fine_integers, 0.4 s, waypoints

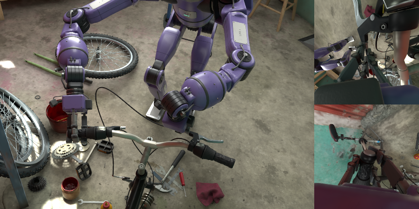R 885 -199 644, 72 36 -59, -58 -14 -80, 22. L 699 146 665, -41 9 -91, 91 -6 -42, 3. Camera 1585 236 1664, -69 -15 -71, -31 95 10
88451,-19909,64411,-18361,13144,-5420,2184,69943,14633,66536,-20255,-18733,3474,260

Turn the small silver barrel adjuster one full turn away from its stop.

88564,-19876,64433,-18397,13020,-5426,0,70083,14577,66732,-20590,-18380,3510,0
